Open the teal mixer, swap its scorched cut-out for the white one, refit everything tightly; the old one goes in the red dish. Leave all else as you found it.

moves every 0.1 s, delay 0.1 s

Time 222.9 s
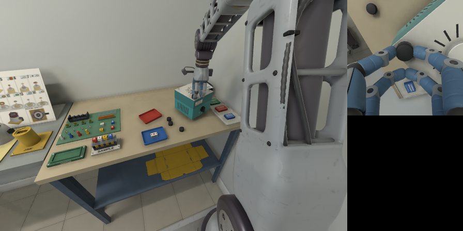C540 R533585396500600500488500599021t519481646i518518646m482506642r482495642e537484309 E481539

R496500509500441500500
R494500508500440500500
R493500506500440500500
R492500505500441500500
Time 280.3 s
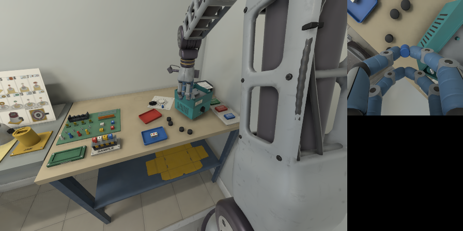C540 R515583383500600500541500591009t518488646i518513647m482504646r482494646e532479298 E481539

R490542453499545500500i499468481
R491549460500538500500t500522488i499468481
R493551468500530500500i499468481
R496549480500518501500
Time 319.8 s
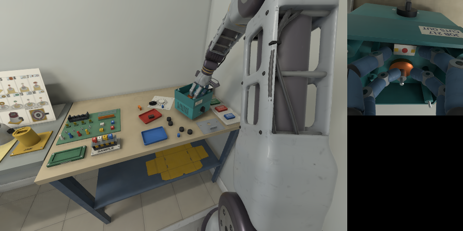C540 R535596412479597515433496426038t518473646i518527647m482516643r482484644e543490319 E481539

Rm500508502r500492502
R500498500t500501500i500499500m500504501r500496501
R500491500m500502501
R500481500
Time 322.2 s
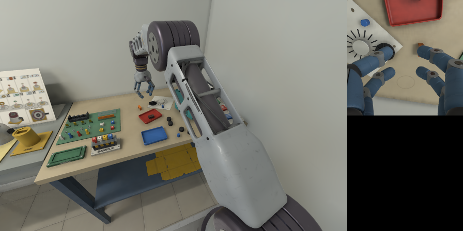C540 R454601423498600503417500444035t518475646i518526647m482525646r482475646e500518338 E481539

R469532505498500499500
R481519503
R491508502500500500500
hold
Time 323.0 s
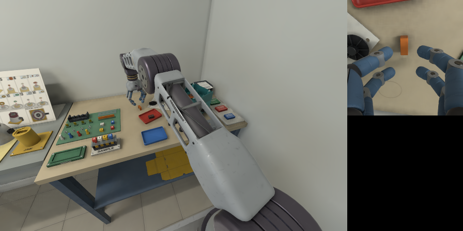C540 R442614425500600500417500444035t518475646i518526647m482525646r482475646e490538344 E481539

R499511503500502500500i500495500
R499513503t500505500i500495500m500495500r500506500
R500511502t500505500i500495500m500495500r500506500
R500510501t500504500i500495500m500495500r500506500
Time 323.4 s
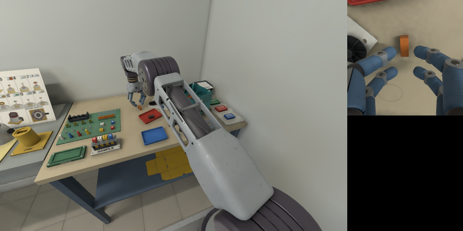C540 R442618426500600500416500445024t518480646i518520647m482520646r482480647e489540345 E481539

R500507500t500504500i500495500m500495500r500506500
Rt500504500i500495500m500495500r500506500
Rt500504500i500495500m500495500r500506500
R500500500t500504500i500494500m500495500r500506500
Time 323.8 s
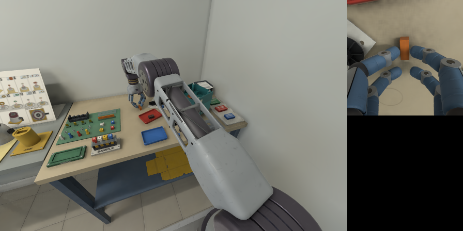C540 R442620426500600500416500445012t518486646i518514647m482514647r482487647e489541345 E481539

Rt500505500i500494500m500495500r500506499
Rt500499500i500499499m500495500r500506499
Rt500499500i500500499m500495500
Rm500495500
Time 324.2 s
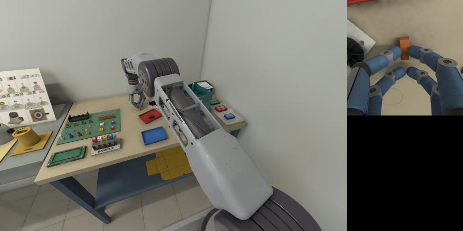C540 R442620426500600500416500445010t518487647i518513647m482509647r482494647e489541345 E481539

Rt500508497i500489496m500492496r500508496
hold
hold
hold
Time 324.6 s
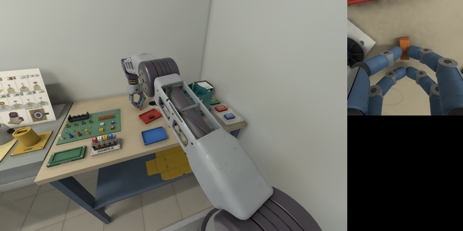C540 R442620426500600500416500445006t518489646i518511646m482507646r482495646e489541345 E481539

hold
hold
hold
hold
hold
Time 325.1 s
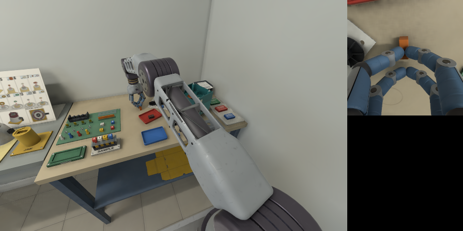C540 R442620426500600500416500445000t518492645i518507645m482507646r482495646e489541345 E481539

Rt500504499i500492497m500491496r500509496
hold
Rt500505498i500490496m500489495r500511495
Rt500506497i500488495m500487494r500512494
R500500500t500507497i500487494m500486493r500514493
R500492500t500508496i500486493m500485492r500515492
R502480500t500509496i500485493m500484492r500516492
R509461499500498500500t500510495i500484492m500483491r500517491
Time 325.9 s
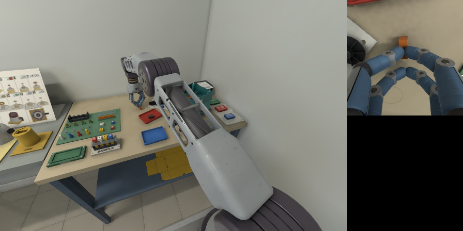C540 R442617426500600500416500445000t518492645i518507645m482507646r482496646e489541345 E481539

R519449497500496500500t500511495i500483491m500482491r500518490
R533445495500494500500t500512494i500482490m500481490r500519489
R543448494500494500500t500513493i500480489m500479488r500520488
R549450493499495500500t500514493i500479488m500478488r500521488
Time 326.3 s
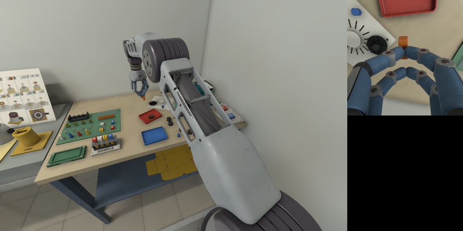C540 R453596425500600501420500440000t518492645i518507645m482507646r482496645e495528341 E481539

R550454492499497500500t500515492i500478487m500477487r500522487
R554465492
R558476492
R560488492
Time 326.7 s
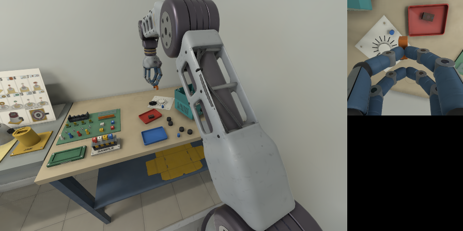C540 R475579421500600500422500437000t518492645i518507645m482506645r482496645e509509334 E481539

R559496491
R559500491
R560500492
R560500492
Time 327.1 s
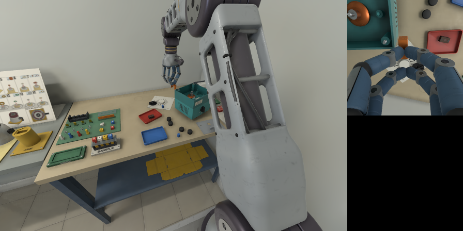C540 R501577417500600500422500437000t518492645i518507645m482506645r482496645e522498327 E481539

R559500492
R556500492
R551500493
R537500495
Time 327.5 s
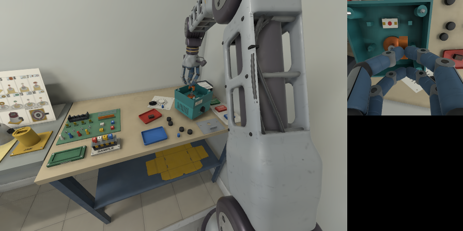C540 R526577414500600500422500437000t518492645i518507645m482506645r482496645e533492322 E481539

R522501497
R509501499
R503500500
R500500500
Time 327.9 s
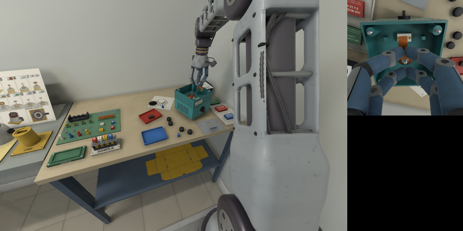C540 R535577413500600500422500437000t518492645i518507645m482506645r482496645e538491320 E481539

hold
R499502500
R499510500500501500500
R499520500500502500500
R499526500500502500500
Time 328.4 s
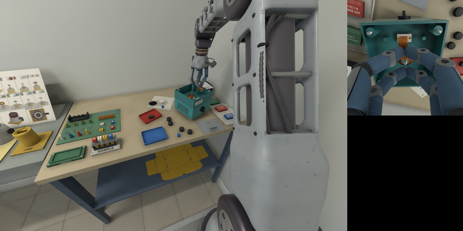C540 R535579413500600500422500438000t518492645i518507645m482506645r482496645e538491321 E481539

R500526499
R500523500
R500519500
R500513500
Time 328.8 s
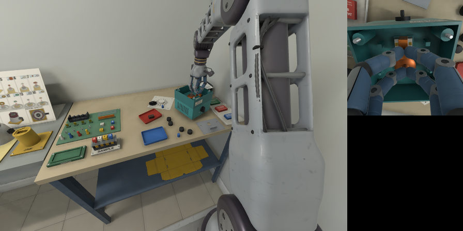C540 R534589413500600500421500439000t518492645i518507645m482506645r482496645e537493324 E481539

R500508500
R500505500
R500504500
R500503500
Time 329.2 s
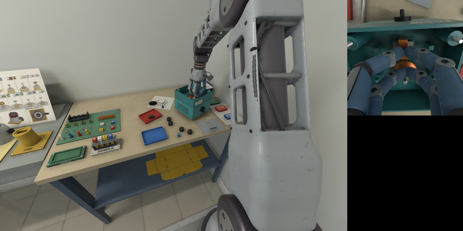C540 R534594413500600500421500439000t518492645i518507645m482506645r482496645e537494325 E481539

hold
hold
hold
R500502500
R500504500
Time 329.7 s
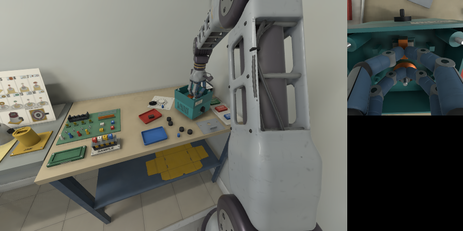C540 R534595413500600500421500439000t518492645i518507645m482506645r482496645e537495325 E481539

R500507500
R500511500
R500514500
R500516500
